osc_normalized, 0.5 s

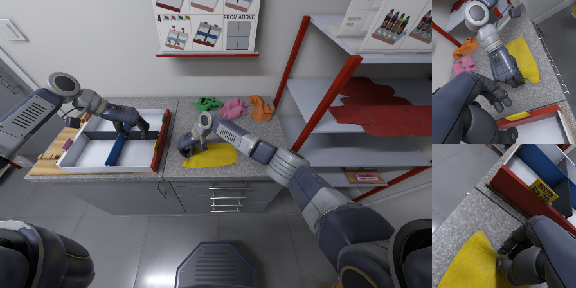R 523 126 16, 0 -3 -100, 0 100 -3, 0, tips 16 47 121, 18 59 126, 3 48 121, -10 43 56, -22 42 51. L 497 297 184, 0 0 -100, -26 97 0, 30, tips 15 -24 124, 24 -69 126, 6 -69 125, -10 -40 66, -21 -39 60. Base. Head 0 52. Camera 107 1 633, 61 0 -79, 0 -100 0

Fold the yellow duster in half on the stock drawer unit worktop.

[0.012, -0.152, 0.212, 0.054, 0.010, 0.005, 1.00, 0.000, 0.000, 0.000, 0.000, 0.000, 0.000, 0.000, 0.000, 0.000, 0.000, 0.000, 0.000, 0.000, 0.000, 0.000, 0.002, 0.000, -0.001, 0.000, 0.000, 0.000, 0.38, 0.000, 0.000, 0.000, 0.000, 0.000, 0.000, 0.000, 0.000, 0.000, 0.000, 0.000, 0.000, 0.000, 0.000, 0.000, 0.000, 0.000, 0.000, 0.000, 0.000]
